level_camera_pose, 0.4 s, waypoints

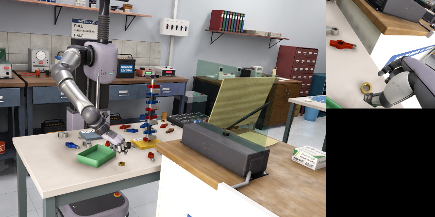R -136 520 1176, 15 93 34, 91 0 -41, 28, tips 13 11 105, 12 67 105, 5 37 63, -8 34 56. Base. Camera 586, 3 26 97, 100 -10 0
R466630544515593534591500459028t500500500i500500500m500500500r500500500 B500500500

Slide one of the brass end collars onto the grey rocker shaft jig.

R470639544m500500499
